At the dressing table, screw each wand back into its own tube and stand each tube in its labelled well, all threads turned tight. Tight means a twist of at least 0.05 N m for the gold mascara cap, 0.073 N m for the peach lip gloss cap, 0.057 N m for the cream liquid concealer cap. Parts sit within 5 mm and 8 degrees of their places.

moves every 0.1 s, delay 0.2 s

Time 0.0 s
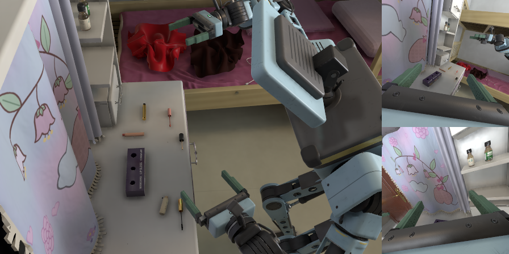C547 R492666506412506452453513587110e588689586 L510692384446506584584503554110e578756329

hold
B502498501
B509492502
B517485504
B525478506
B531473507
B535469508
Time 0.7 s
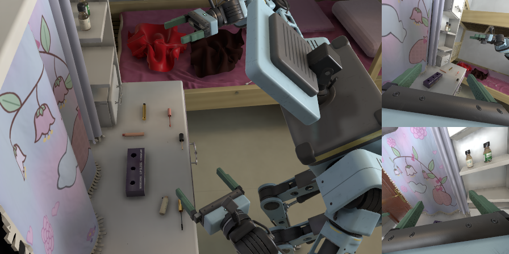C547 R484665509413506451453513587110e580689591 L504692387445506583583503555110e572756334

B536468508
B536468509
B533471508
B528475507
B522481505
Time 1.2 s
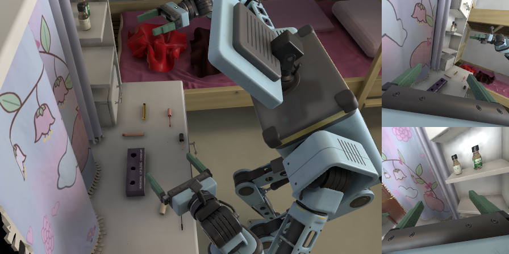C547 R461666520414506449450514585110e554689604 L485692399442506581582503558110e555756347

B514487503
B506495501
hold
hold
hold
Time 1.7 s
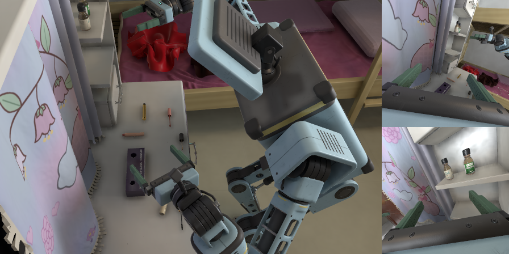C547 R453666524415506448449513585110e545689609 L478692403441506581581503558110e548756352

hold
hold
hold
hold
R501495500e502493500 L500495500e507490490
R501486500e504482500 L501486501e514476480
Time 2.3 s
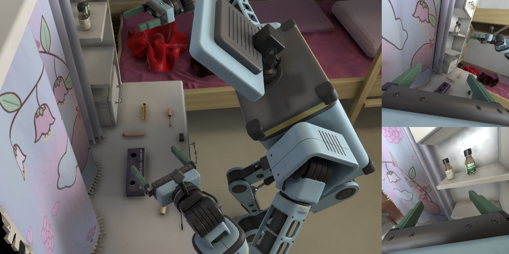C547 R453666524415506448449513585110e545689609 L478692403441506581581503559110e549756352

R501478500e507470499 L502478500500500501500e515466478
R501476500500500500500e509462499 L501475500e513463480
R500476500e512457498 L500476500e511463482
R499479500e514453496 L499479500e511466485
R499487500e514454495 L499487500e513472489
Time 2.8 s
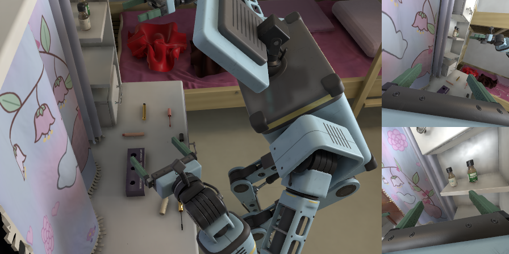C547 R454653524415506448449513585110e550672608 L479679403441506581581503559110e555739341

R499496500e513463494 L499495500500500499500e512481492
R499501500500500499500 Le506492495
L500501500
hold
hold
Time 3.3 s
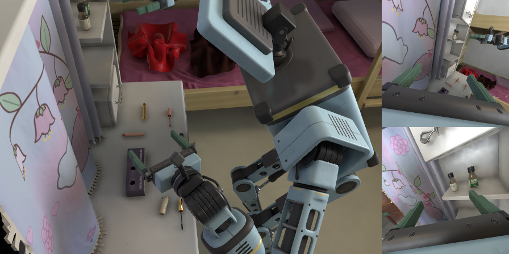C547 R453651524415507448449514585110e555657606 L478677403441506581581502559110e560730337

hold
R500500501
R499500501499500501500
R498500502498499501500
R498500503497499502500e500505502
R498499503497499502500
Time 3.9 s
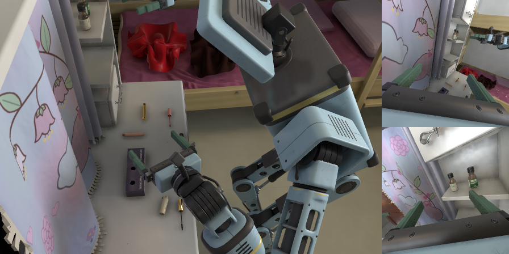C547 R453651524415505447449514585110e554659607 L478677403441506581581503559110e560730337

R497500503496498502500
R496501504495498503500e496519505
R496502504494497504500e495520504
R496503504494497504500e495521504
R496505502494496504500e494523504
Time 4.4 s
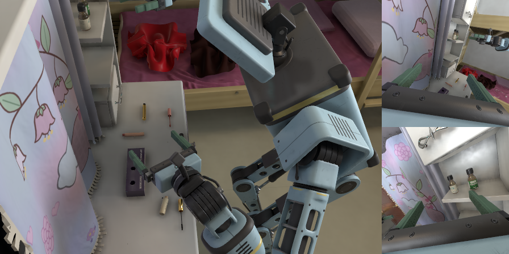C547 R451651526417497445445518582110e553666608 L478677403441506581581503559110e560730337

R497507500494495503500
R497509498494494503500
R497512496494493503500
R497515492495492503500
R499517488495491503500
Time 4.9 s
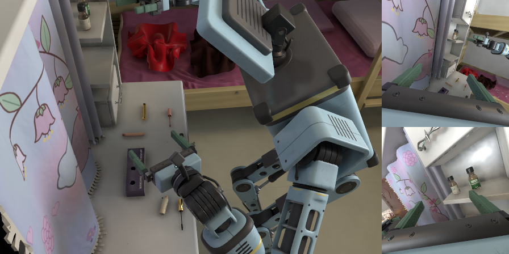C547 R449655526423485438436523574110e548681610 L478677403441506581581503559110e560730337

R500520484496490502500
R501523480497489502500e485531493
R503526474497488501500e483536491
R505534467499486500500e480541487
R506537461500485500500
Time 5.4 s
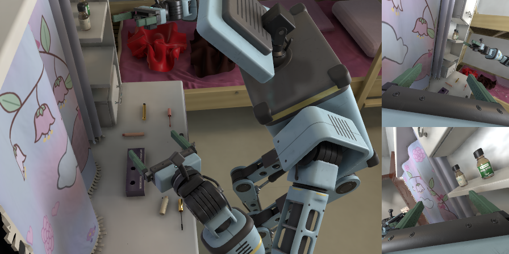C547 R449664519435477427424525560110e541697607 L478677403441506581581503559110e560730337

R509534459502485500500
R512534456504485499500e478528481
R514535453505485499500e478530478
R516538450506485499500e477528475
R519538449508484499500e477524474
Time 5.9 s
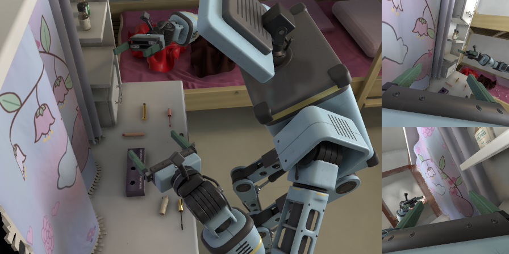C547 R455686493461481410409525534110e529716596 L478677403441506581581503559110e560730337

R522538448509484499500e478522473
R523538448510486499500e478519471
R524538449512487500500e478517470
R526537451513487500500e479514469
R526536454514488501500e480512468
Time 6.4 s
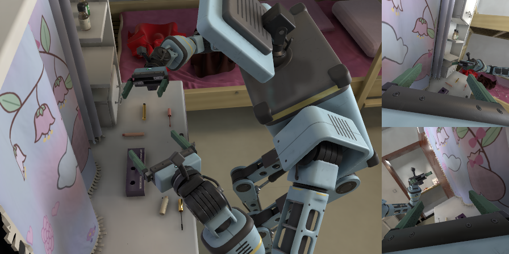C547 R465705468485496401404523514110e517728580 L478677403441506581581503559110e560730337

R525534456514489502500e481510468
R524533459514491503500e482508468
R523531462513492503500e484506469
R522529466513493504500e486504470
R520526469513495505500e487502471
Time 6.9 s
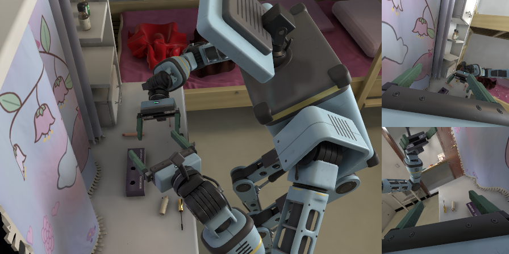C547 R479724443505521402402518499110e507734562 L478677403441506581581503559110e560730337

R517523473512496505500e489501473
R515521476511497505500e490501474
R513518478510498505500
R512515481508498505500
R509512484507499505500
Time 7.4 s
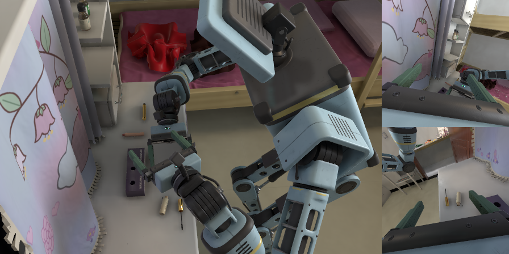C547 R490739426510544411401509493110e501735547 L478677403441506581581503559110e560730337

R508511487506499505500
R506509489505499504500
R505507491504500504500
R504504493503500503500
R503503496502500502500
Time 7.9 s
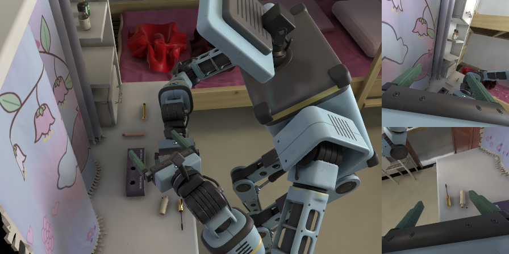C547 R494744419507554416400501492110e499734539 L478677403441506581581503559110e560730337

R501501498
hold
hold
R500500500500500500460
R500500500500500500460
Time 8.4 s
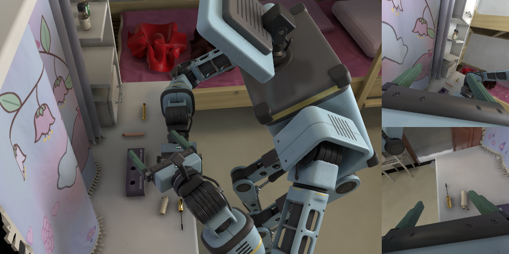C547 R495745418506556417400500492110e499734537 L478677403441506581581503559110e560730337

R500500500500500500460
R500500500500500500468
hold
hold
hold
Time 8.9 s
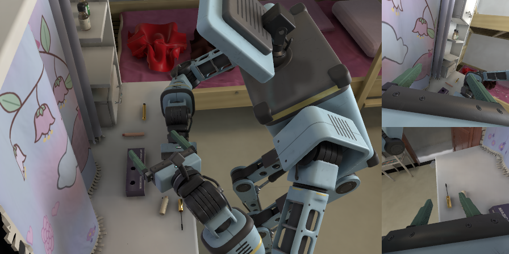C547 R495745418506556417400500492054e499734537 L478677403441506581581503559110e560730337

hold
R500503499500500500497
R500507498501500500487
R499513495
R499518493501501500489
R500523491
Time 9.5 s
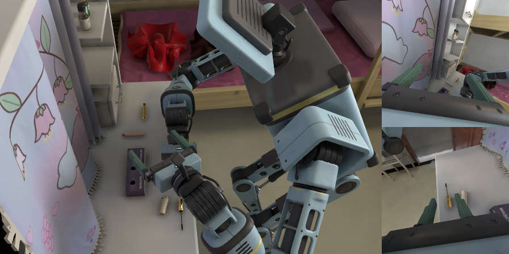C547 R495747417506557418400500492041e499735536 L478677403441506581581503559110e560730337

R500525490
R500522492501500500500
R500517494
R501512496
R500508497
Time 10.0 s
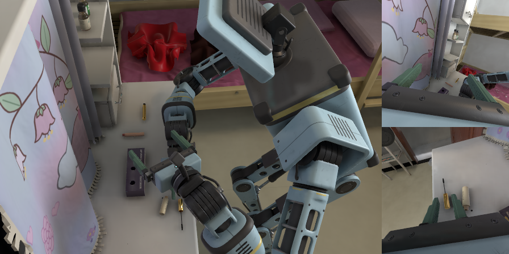C547 R495759412506558419400500493030e502740532 L478677403441506581581503559110e560730337

hold
R500501500
R500501500
hold
hold
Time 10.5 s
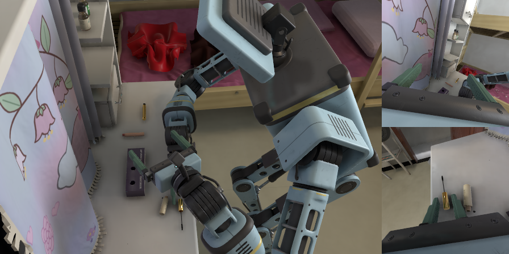C547 R495762411506558419400500493030e503741531 L478677403441506581581503559110e560730337

hold
hold
R500501500500500500495
R500503500500500500470
hold
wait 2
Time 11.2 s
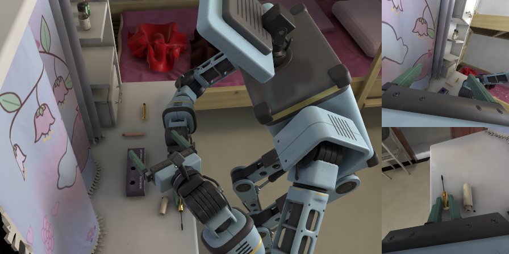C547 R495763411506558419400500493013e503741531 L478677403441506581581503559110e560730337

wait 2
R500496500 L499503505499501499500
R500490501499500499500 L498507512499501498495
R499479505497500495500e495493507 L497512524498501496500
R499472512494500491500e495492516 L497516537496501493493
R498472525490500486500 L498517548495502492500
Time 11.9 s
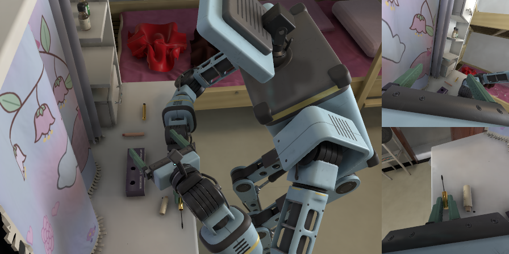C547 R495758412508556418400503493013e502739533 L478680408443510581582501558105e557730338

R497476538488500481500 L499518555495502491494
R497483548488500481500 L500517559495503491500
R497489552489500485500 L500517559494504491494
R498495554492499489500 L499518558494505491500
R499499555494499491500 L498518558494506492494
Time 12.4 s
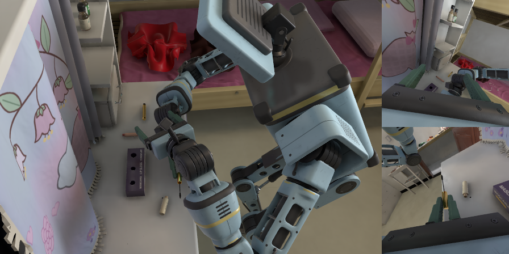C547 R493747433520535408405530490013e509740555 L476690438450527582584492553087e538728348

R500502555 L497520557494507493500
R501504555499500498500 L496522556494507493494
R501506555500499500500 L494525554493508494500
R501508555502499503500 L491528552493510496494
R502509555504500505500 L489532550494511498500
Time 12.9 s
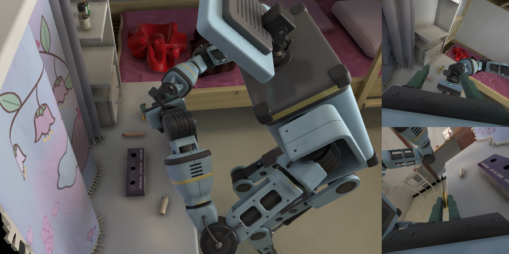C547 R492749467523529407408537488013e523737579 L473704473468544584590486542070e519727370

R502510556505500507500 L487536547494512499494
R502510556506499510500 L485538543494512501500
R502510555507499512500 L483541540495512502494
R502509553509500513500 L482544536495512504500
R501508550509500514500 L482545531496511506500
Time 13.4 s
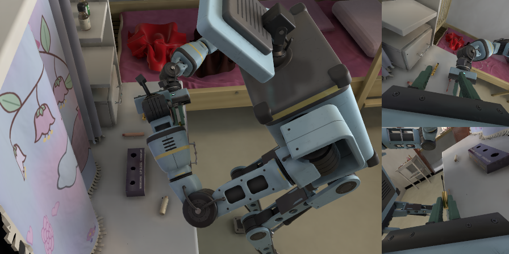C547 R493753495518541411403523491013e538722598 L465723495485553583596489524057e512727391

R500506540508500513500 L485541523497508506500
R500503530507500510500 L489535515498506505497
R499502520505500507500 L493525508
R499501512503500505500 L496515504500501502500
R500500506502500502500 L498508501
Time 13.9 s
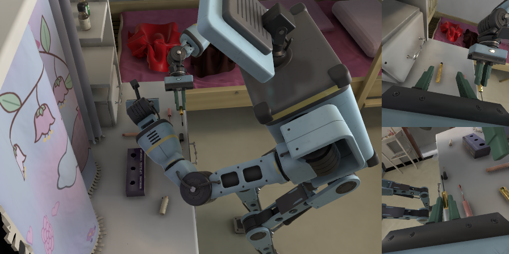C547 R493756515507556417400503493013e546703607 L458743506492557581599499511054e511728404

R500500502501500501500 L500503501
L500501500500500500500
hold
hold
hold
hold
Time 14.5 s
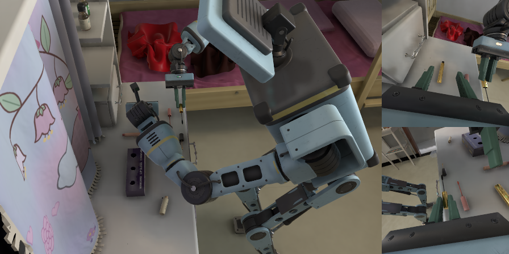C547 R493756517506557418400500493013e546701608 L458745507492557581599500510054e512729405

L499503501500500500497
L499507502500500500487
L498513503
L497519504500500500489
L497525505
L497527507
L498524507
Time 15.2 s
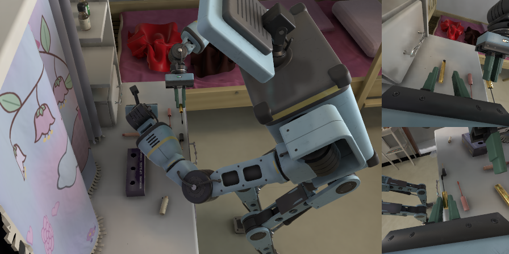C547 R493756517506557418400500493013e546701608 L456754508492558581599500510030e513731408

L499519506
L500512505
L500507503
L499504501
L499502500500501500500
